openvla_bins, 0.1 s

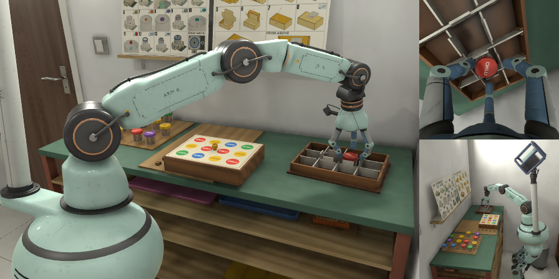R 439 37 1102, 18 87 46, 98 -20 -2, 56, tips 0 -36 147, 32 18 147, -31 18 147. Base. Camera 535, -5 -93 -37

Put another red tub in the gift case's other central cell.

128 128 128 128 128 128 101 128 128 128 128 128 128 128 128 128 128 128 128
